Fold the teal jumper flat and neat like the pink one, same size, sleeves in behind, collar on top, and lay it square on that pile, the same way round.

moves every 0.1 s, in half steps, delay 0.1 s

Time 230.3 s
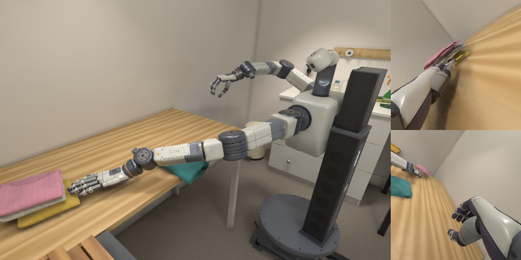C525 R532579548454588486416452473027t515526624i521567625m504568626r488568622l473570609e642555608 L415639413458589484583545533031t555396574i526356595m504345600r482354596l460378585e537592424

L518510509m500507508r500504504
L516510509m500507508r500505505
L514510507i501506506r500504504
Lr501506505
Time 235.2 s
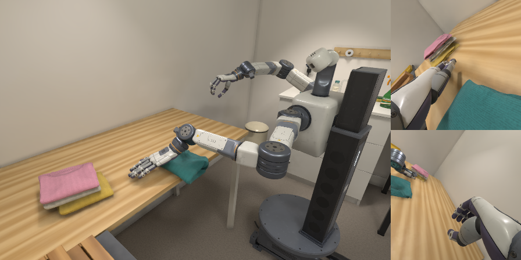C525 R532579548454588486416452473027t515526624i521567625m504568626r488568622l473570609e642555608 L460633435479597492592522533028t555396574i527357597m504349606r482355597l460378585e563591401

L452498474498506511500
L452500474497506509500e485506510
L453502476497506509500e483508511
L451502477498504508500
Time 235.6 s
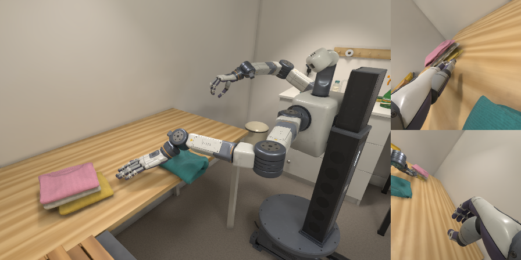C525 R532579548454588486416452473027t515526624i521567625m504568626r488568622l473570609e642555608 L449633429472596491591529528028t555396574i527357597m504349606r482355597l460378585e560592403

L454502478499504506500
L459504482498502504500
L468502488
L476502492
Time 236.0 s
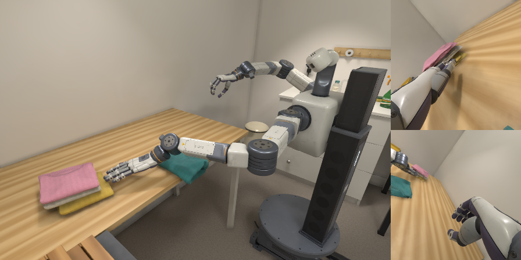C525 R532579548454588486416452473027t515526624i521567625m504568626r488568622l473570609e642555608 L440634425469595491591532526028t555396574i527357597m504349606r482355597l460378585e555592406

L487500494501500502500
hold
hold
hold
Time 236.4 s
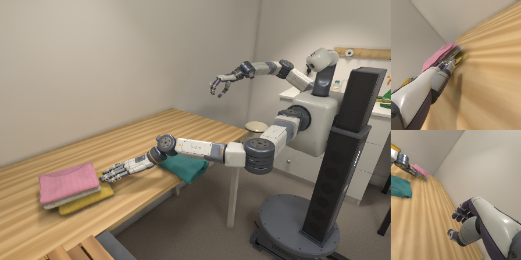C525 R532579548454588486416452473027t515526624i521567625m504568626r488568622l473570609e642555608 L438634425469595491591533526028t555396574i527357597m504349606r482355597l460378585e554592407

L498502501
L500508500
L500514500
L500518500
L500522500
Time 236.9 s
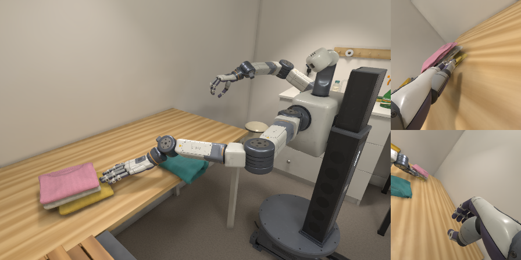C525 R532579548454588486416452473027t515526624i521567625m504568626r488568622l473570609e642555608 L438635425468594491591533526029t555396574i527357597m504348603r482355597l460378585e554592407

L500518500m500499498
Lm501499499
Lm501500499r500501500
L499512498i500501501r500501500
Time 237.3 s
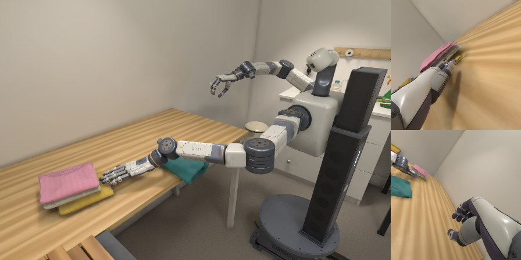C525 R532579548454588486416452473027t515526624i521567625m504568626r488568622l473570609e642555608 L438637425467594491590535526031t555396574i527355596m504345600r482354596l460378585e554592407

L499514498m500501500r500502502
Li500502502m500501500r500501502
L500514500m500502500
L503514501i500503503m501501499r500502503
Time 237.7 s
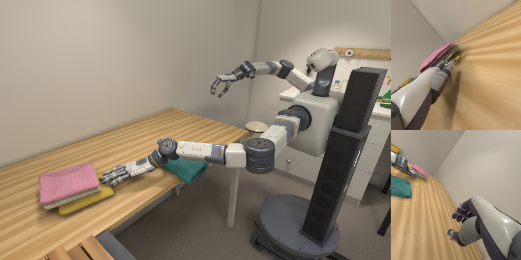C525 R532579548454588486416452473027t515526624i521567625m504568626r488568622l473570609e642555608 L438637425466594491590535526032t555396574i527355595m504344599r482353595l460378585e554592407

L507514503m501500498
L511512505m501502499
L514512507i500503504m500503501
L517512508501500494500i500503504m500503503
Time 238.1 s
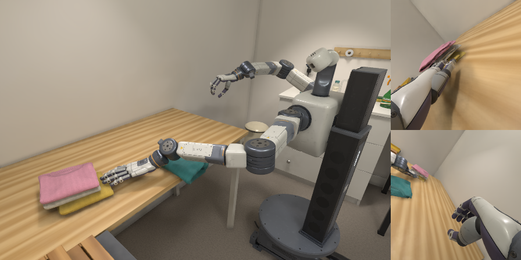C525 R532579548454588486416452473027t515526624i521567625m504568626r488568622l473570609e642555608 L440638426467594491590535526031t555396574i527357596m505343595r482351593l460377585e555592406

L520512508i500500501m500504505r501505506
L524510511i500499499m500504507r501506508
L524512511m500505508r501507509
L522512512m500506509r501508510
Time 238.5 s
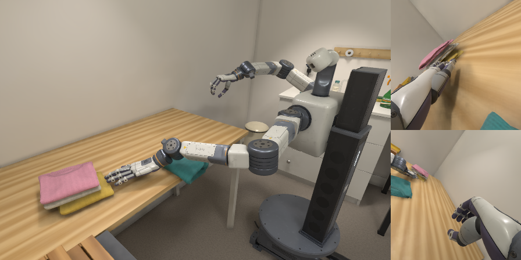C525 R532579548454588486416452473027t515526624i521567625m504568626r488568622l473570609e642555608 L444638428467594491590534525032t555396574i527357597m504342594r482350592l460377585e558591404

L521514510r501509510
L523514509m500506508
L522512507m499506508r500508508
L522510507m499506507r500506505
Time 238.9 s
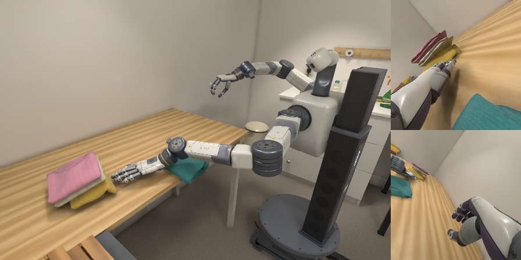C525 R532579548454588486416452473027t515526624i521567625m504568626r488568622l473570609e642555608 L448640430467594490590534525030t555396574i527356597m505346601r483358600l460377585e560591403

L521506510m499504505r499498498
L521504510m500499500r500497497
L521508510m500498498r500496496
L518512509m500497497r500497497
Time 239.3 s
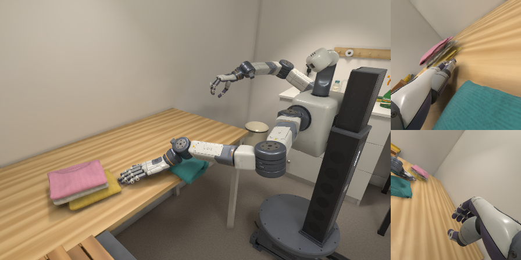C525 R532579548454588486416452473027t515526624i521567625m504568626r488568622l473570609e642555608 L453641432468594491591533526029t555396574i527356597m504349605r483358600l460377585e563591401

L512508507
Lm500500499
Lm500499499
Lm500501500
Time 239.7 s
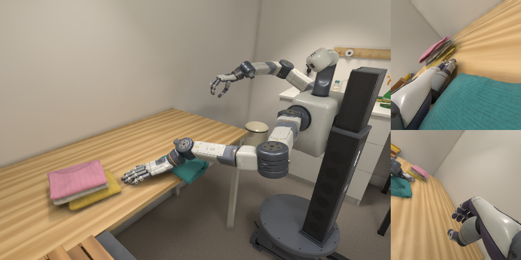C525 R532579548454588486416452473027t515526624i521567625m504568626r488568622l473570609e642555608 L455642433468594491591533526030t555396574i527356597m504346601r483355597l460377585e563591401

Lm500501501
R500502500 L500494500m500501501
Re499492503 L500486500m500501502e500488500
Re499484506 L500476500m500501501e500476500
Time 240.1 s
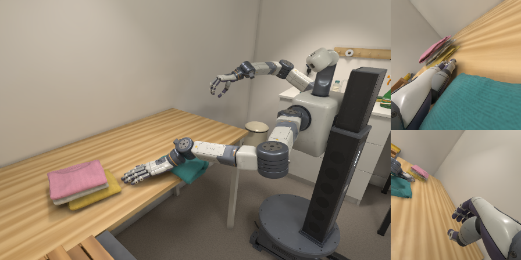C525 R532579548454588486416452473027t515526624i521567625m504568626r488568622l473570609e642555608 L455641433469595491591533526030t555396574i527356596m504346601r483355597l460377585e564590401

Re499480506 L500470500e498468501
Re498482504 L500472500e498470501
R500502500e498486504 L498476501e500474500
Re498490504 L498484501e500482500
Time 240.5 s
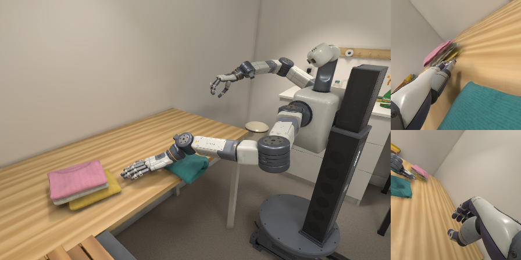C525 R532579548454588486416452473027t515526624i521567625m504568626r488568622l473570609e642551609 L455635433469595491591532526030t555396574i527356596m504347602r483355597l460377585e563584401

L500492500
hold
hold
R500498500 L500500500
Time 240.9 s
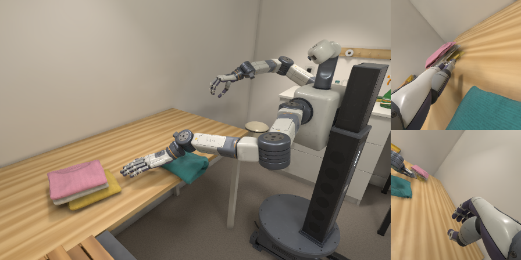C525 R532579548455588486416452473027t515526624i521567625m504568626r488568622l473570609e642550610 L455634433469595491591533526030t555396574i527356596m504347602r483355597l460377585e563583401

hold
L498500501
L493502507500496500500
L486502512498490501500
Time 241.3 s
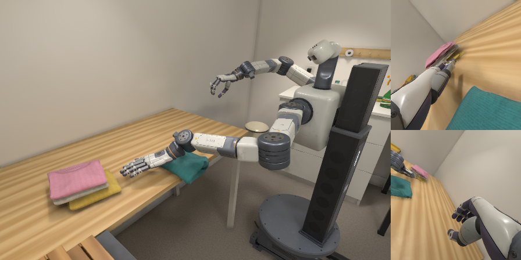C525 R532579548454588486416452473027t515526624i521567625m504568626r488568622l473570609e642550610 L454634434469595491591532527030t555396574i527356596m504347602r483355597l460377585e562583402

L479500519498486504500
L474500522498482504500
L469502525498480504500
L466502528497478507500
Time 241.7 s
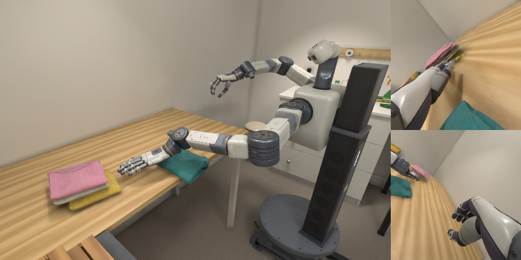C525 R532579548454588486416452473027t515526624i521567625m504568626r488568622l473570609e642550610 L449634438468594486586535538030t555396574i527356596m504347602r483355597l460377585e554583407

L467504527497478507500
L468504524496478505500
L467504522496478505500
L465504523496478505500
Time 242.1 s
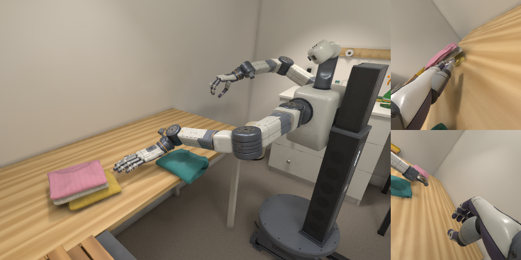C525 R532579548454588486416452473027t515526624i521567625m504568626r488568622l473570609e642550610 L442635443467592478577540551030t555396574i527356596m504347602r483355597l460377585e543583417

L462506518498480504500
L460508512497482502500
L463508503497484502500
L471506495498488504500
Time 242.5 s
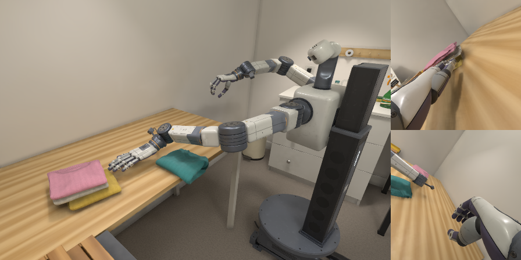C525 R532579548454588486416452473027t515526624i521567625m504568626r488568622l473570609e642550610 L433636445468591472568542560030t555396574i527356596m504347602r483355597l460377585e534584429

L479504490
L485502488
L493500493
hold
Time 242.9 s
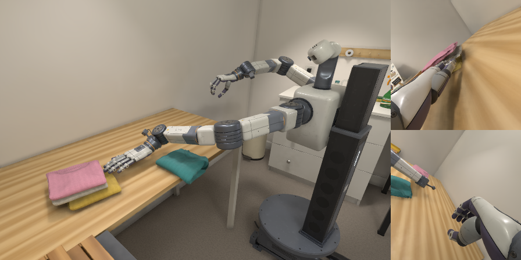C525 R532579548454588486416452473027t515526624i521567625m504568626r488568622l473570609e642550610 L430637443468590470566544561030t555396574i527356596m504347602r483355597l460377585e532584432

hold
L500502500
L500510500
L500518500
L500522500
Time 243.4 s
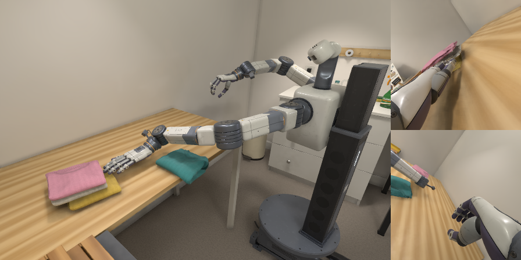C525 R532579548454588486416452473027t515526624i521567625m504568626r488568622l473570609e642550610 L430638443468590470566544561030t555396574i527356596m504346601r483355597l460377585e532585432

L500524500
L500522500i500502502
Li500503504m500502503
hold
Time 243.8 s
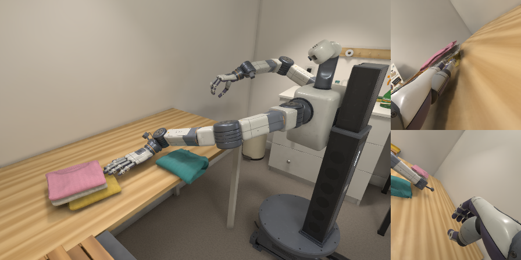C525 R532579548454588486416452473027t515526624i521567625m504568626r488568622l473570609e642550610 L430640443466589469565546561033t555396574i527353592m504343597r483352593l460377585e531585433

L498514501r499504505
L498514501i499506507m500505506
L500516500i499507508m500506507r499505506
Li500507508m500506508r500506507
Li500507508m500507508r500507508
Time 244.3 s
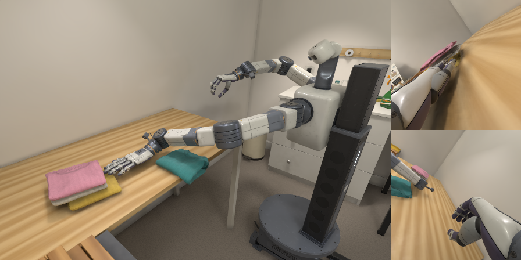C525 R532579548454588486416452473027t515526624i521567625m504568626r488568622l473570609e642550610 L430640443466589469565546560033t555396574i527353593m504343598r482352593l460377585e531585433

Li500508509
L498518501m500506507r499507508
Li499508509m500508509r499507509
Li499509510m500509510r499508509
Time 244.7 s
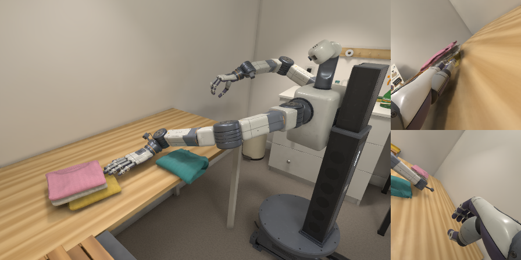C525 R532579548454588486416452473027t515526624i521567625m504568626r488568622l473570609e642550610 L430640443466588468565547560032t555396574i527354594m504344599r482353594l460377585e531585433

hold
Li500510511m501510510r499507508
Lm501510510r499508509
L502520503i499510511m501510510
L503520505m500510510r500509509
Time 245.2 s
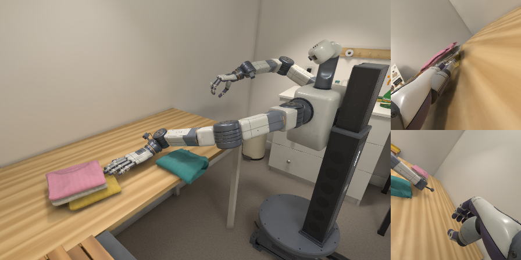C525 R532579548454588486416452473027t515526624i521567625m504568626r488568622l473570609e642550610 L430640443465588468564548560031t555396574i527355595m505346600r482354596l460377585e531585433

L504520509i499510510m500510511
L507518514
L510518519
L510520519i499510510r499509508
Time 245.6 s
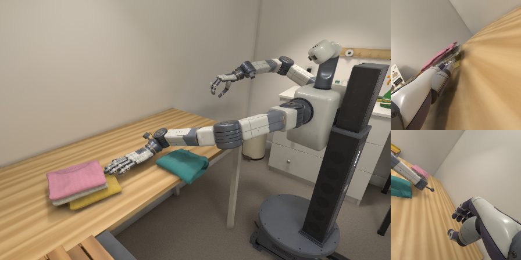C525 R532579548454588486416452473027t515526624i521567625m504568626r488568622l473570609e642550610 L431639444466588468565547560030t555396574i527356596m504346601r482355597l460377585e531585432

L510520522
L511518524
L512518526i500510510m501510510r500509509
L511518524r501509509
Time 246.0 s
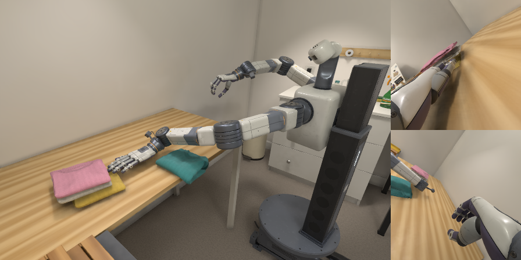C525 R532579548454588486416452473027t515526624i521567625m504568626r488568622l473570609e642550610 L433639447466588468564547561030t555396574i526357597m503347602r481356597l460377585e531585432

L511518524r501509509
L512518526r501509509
L511518524m502509509
L507518522i501509508
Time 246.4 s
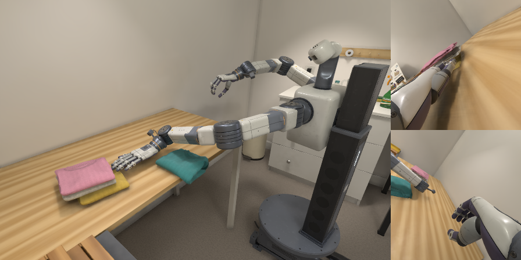C525 R532579548454588486416452473027t515526624i521567625m504568626r488568622l473570609e642550610 L435639450466588468564547561029t555396574i526357598m503347603r482356598l460377585e531585432

Lr501508508
hold
Lm503508508
Li501508507r502507508
L502520511i501507507m503508507
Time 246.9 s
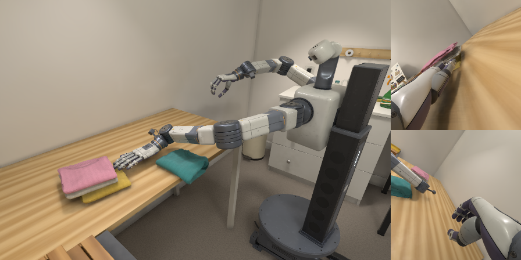C525 R532579548454588486416452473027t515526624i521567625m504568626r488568622l473570609e642550610 L436639451466588468564547561029t555396574i526358598m504347603r482356599l460377585e531585433

L503518512r502506507
L504518514
L507518517i501508508m502508508r501506506
L509516521m502507508r501507507
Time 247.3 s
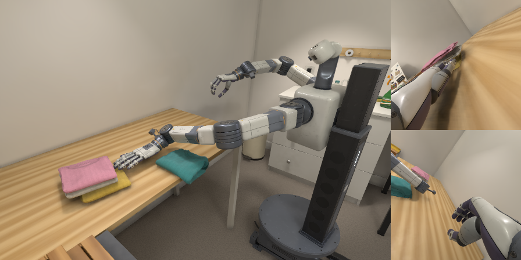C525 R532579548454588486416452473027t515526624i521567625m504568626r488568622l473570609e642550610 L436639452466588468564547561029t555396574i527357597m505347602r483355598l460377585e531585433

L510516522r501506506
L511518524i500508508
L511518524m501508507
L511516524i500507508r500506506
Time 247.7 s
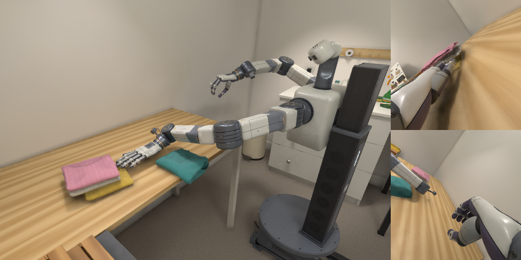C525 R532579548454588486416452473027t515526624i521567625m504568626r488568622l473570609e642550610 L438639455466589469564546561029t555396574i527357597m505347602r483355598l460377585e531585433

L513516523
L513518523i500507507m501508508
L513518523i500506507
L514516524m500508509
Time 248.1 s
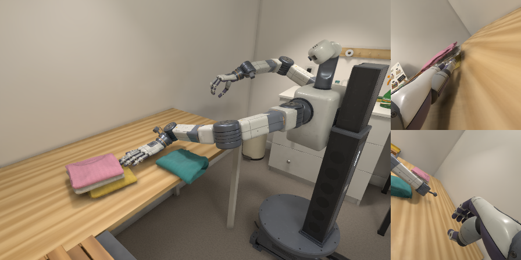C525 R532579548454588486416452473027t515526624i521567625m504568626r488568622l473570609e642550610 L441639458466589469564546561029t555396574i527357597m505347602r483355598l460377585e531585433

L513516523i499508507r500506506
L513516523i499507507m500507508
L513518523i499510509
L513518523i500507506
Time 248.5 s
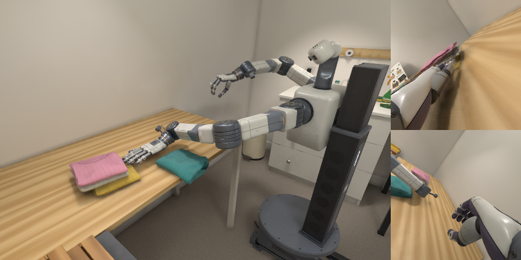C525 R532579548454588486416452473027t515526624i521567625m504568626r488568622l473570609e642550610 L443639462466589469564546561029t555396574i527357597m504347602r482355598l460377585e531585434

L513516523m501507507
L513516523i500506506
L514516522i500507507m501506506
L514516522i500508508m501507507
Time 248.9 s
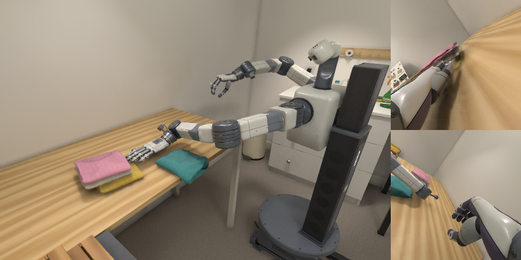C525 R532579548454588486416452473027t515526624i521567625m504568626r488568622l473570609e642550610 L445639465466589469564546561029t555396574i526357597m504347602r482355598l460377585e530585435

L513516523i500507508r501506506
L513516523
L513516523i500507507m502507507
L513516523i500507507
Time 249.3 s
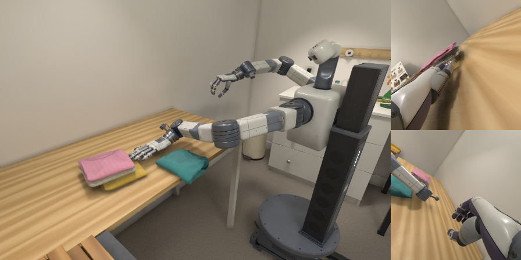C525 R532579548454588486416452473027t515526624i521567625m504568626r488568622l473570609e642550610 L448639468466589469564546561030t555396574i527357597m504347602r482355597l460377585e530585436

L513516523
L514516522r501505506
L513516520
L512516518
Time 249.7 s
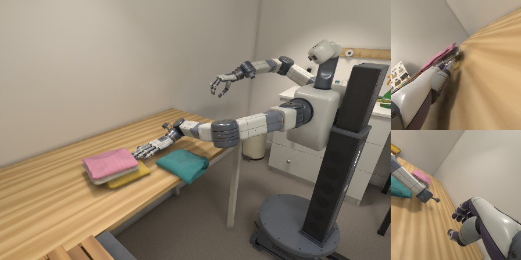C525 R532579548454588486416452473027t515526624i521567625m504568626r488568622l473570609e642550610 L450639471466589469564546561030t555396574i527357597m504347602r482355597l460377585e529586437

L509516518
L508516516r501505505
L507516514
hold
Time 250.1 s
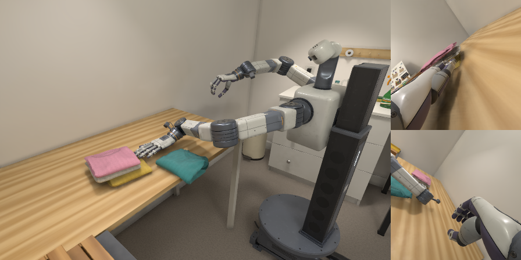C525 R532579548454588486416452473027t515526624i521567625m504568626r488568622l473570609e642550610 L452639473466589469564546561030t555396574i527357597m505347602r483355597l460377585e529586437

L504516509m501507508r500506506
hold
hold
hold
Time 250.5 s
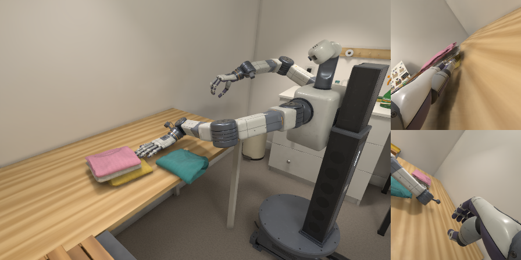C525 R532579548454588486416452473027t515526624i521567625m504568626r488568622l473570609e642550610 L452639474466589469564546561030t555396574i527357597m504346602r482355597l460377585e529586437

L504506509m501508508
L506494513
L515482519i500506506m501507506
L520472523
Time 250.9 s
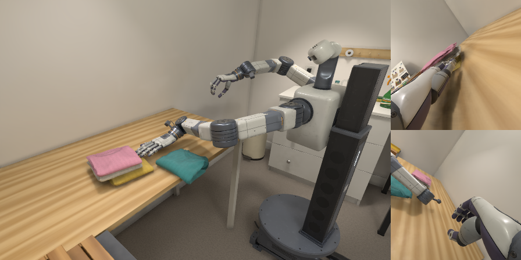C525 R532579548454588486416452473027t515526624i521567625m504568626r488568622l473570609e642550610 L453637476467589470565545561025t555396574i527361602m505351607r482359602l460377585e529585437

L515458516502502496500i500503503m501503503r500499499
L506446506i500496496m500497497r500496496
L500438500501504497500i500494494m499494495r500495495
L498434497501506497500i500494494m499494494
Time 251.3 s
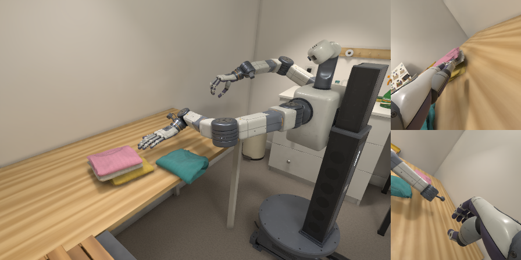C525 R532579548454588486416452473027t515526624i521567625m504568626r488568622l473570609e642550610 L455626478468590471567543560026t555396574i527360600m505350606r482357599l460377585e530584436

L495436496502506499500m499496496
L494442494502504499500
L492456491501504497500
L489468488501506497500
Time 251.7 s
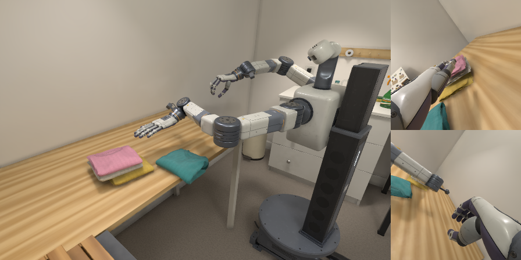C525 R532579548454588486416452473027t515526624i521567625m504568626r488568622l473570609e642550610 L454614477469591473570541558030t555396574i527356597m504347602r482355598l460377585e531582433

L485474481502506499500
L480478473502506499500
L471480464502506499500
L464482457502506499500
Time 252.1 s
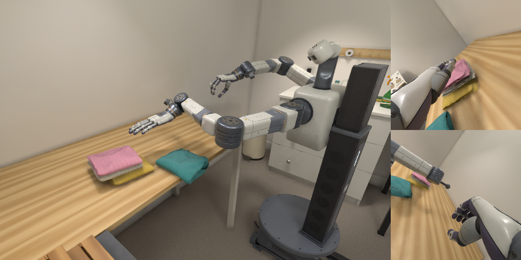C525 R532579548454588486416452473027t515526624i521567625m504568626r488568622l473570609e642550610 L450608471469592476574540555030t555396574i527356597m504346602r482355598l460377585e533582430

L460484450502506499500
L456488445500506500500
L456492445500504500500
L459496446502504499500
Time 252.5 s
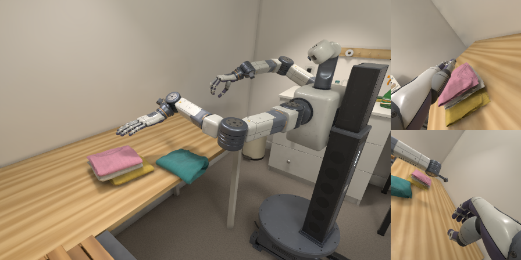C525 R532579548454588486416452473027t515526624i521567625m504568626r488568622l473570609e642550610 L441606460469592477576538552030t555396574i527356597m504346602r482355598l460377585e535582427

L466498456503504501500
L475500466
L486500483
hold
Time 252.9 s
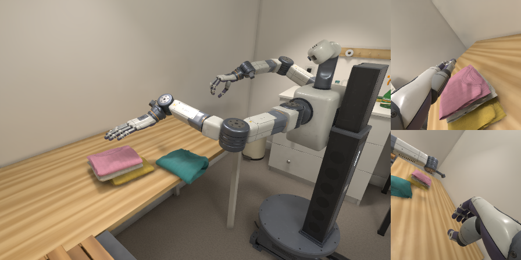C525 R532579548454588486416452473027t515526624i521567625m504568626r488568622l473570609e642550610 L435605452469593479577538551030t555396574i527356597m504346602r482355598l460377585e536582425

hold
hold
hold
Lt501501500i499507506m500504503
Lt504503502i498530516m500521514r501510508l501503503
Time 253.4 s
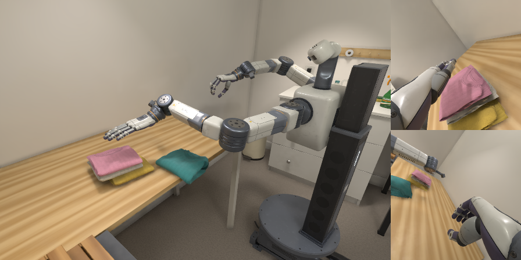C525 R532579548454588486416452473027t515526624i521567625m504568626r488568622l473570609e642550610 L435605452469593479577538551028t555396574i526358599m504348603r482355598l460377585e536582425

Lt507505503i497549511m500546516r502534517l503518512
Lt507507505i498549502m501554507r503551510l506538512
Lt506506504i499532493m501541496r503548499l506542502
Lm500522494r502530494l504532494
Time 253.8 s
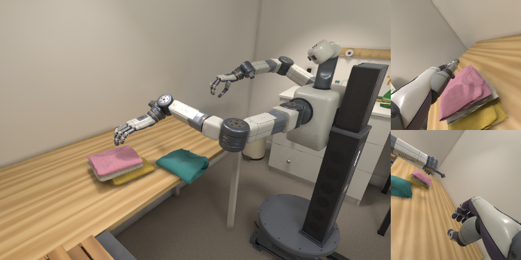C525 R532579548454588486416452473027t515526624i521567625m504568626r488568622l473570609e642550610 L435605452469593479577538551000t563403579i524415608m505406615r486407611l466415598e536582425

Lm500509497l502516494
Li500501499m500505498r500506498
L498500497500502500500r500503498l501503499
L488500489l500501499
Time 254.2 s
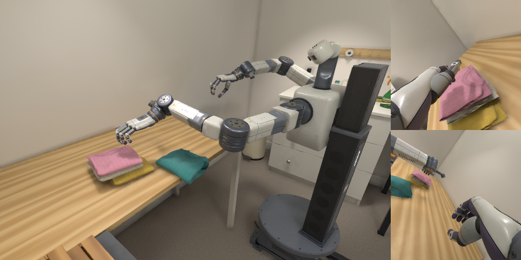C525 R532579548454588486416452473027t515526624i521567625m504568626r488568622l473570609e642550610 L435605452468593479577538551000t565405580i523419605m505415612r486421606l468431592e536582425

L478500478503504501500
L466502470
L457504461504506502500
L450506457505508504500
